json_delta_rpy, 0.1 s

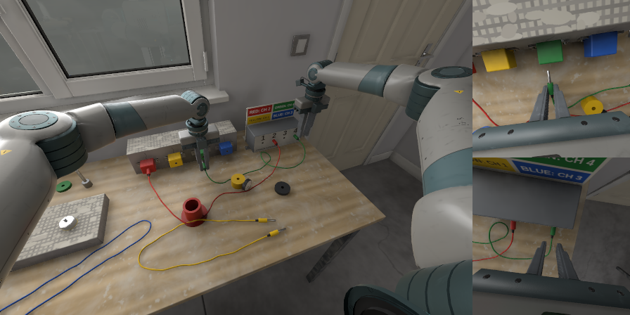R 685 -539 96, 0 0 -100, 0 -100 0, 24. L 671 -93 58, 0 0 -100, 1 -100 0, 12. Base. Camera 135 -31 591, 69 -25 -68, -34 -94 0

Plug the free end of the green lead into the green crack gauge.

{"left": {"position": {"x": 4.0, "y": -3.5, "z": -1.0}, "grip": 0.00}}
